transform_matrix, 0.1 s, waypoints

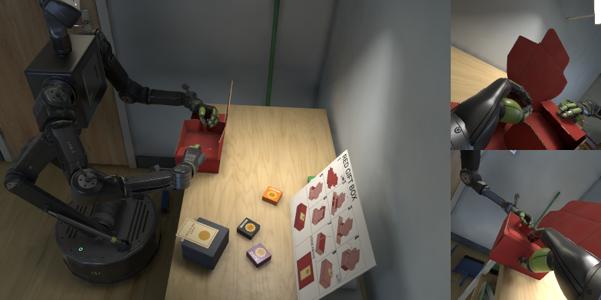R 482 -158 832, 8 50 -86, 14 85 50, 55, tips 17 40 125, 22 111 122, 4 109 128, -10 38 59, -21 38 55. L 518 60 851, 0 -99 -14, -96 4 -29, 0, tips 18 -44 122, 24 -58 125, 7 -60 125, -10 -41 65, -22 -40 59. Base. Camera 641 -1244 1888, -2 74 -67, 100 5 2
right matrix: -0.986 0.145 0.080 0.482 0.165 0.851 0.498 -0.158 0.004 0.504 -0.864 0.832; gripper: 0.055; thumb: 0.017 0.040 0.125; index: 0.022 0.111 0.122; middle: 0.004 0.109 0.128; ring: -0.010 0.038 0.059; little: -0.021 0.038 0.055
left matrix: -0.297 -0.955 -0.003 0.518 -0.132 0.044 -0.990 0.060 0.946 -0.293 -0.139 0.851; gripper: 0.000; thumb: 0.018 -0.044 0.122; index: 0.024 -0.058 0.125; middle: 0.007 -0.060 0.125; ring: -0.010 -0.041 0.065; little: -0.022 -0.040 0.059
base: 0.000 0.000 0.000

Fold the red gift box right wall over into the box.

right matrix: -0.986 0.147 0.074 0.481 0.164 0.848 0.503 -0.158 0.011 0.509 -0.861 0.831; gripper: 0.038; thumb: 0.026 0.045 0.124; index: 0.021 0.098 0.126; middle: 0.004 0.094 0.130; little: -0.021 0.038 0.056
left matrix: -0.283 -0.959 -0.004 0.515 -0.122 0.041 -0.992 0.059 0.951 -0.280 -0.129 0.840; gripper: 0.007; thumb: 0.015 -0.036 0.124; index: 0.024 -0.059 0.125; middle: 0.006 -0.059 0.125; little: -0.021 -0.040 0.059
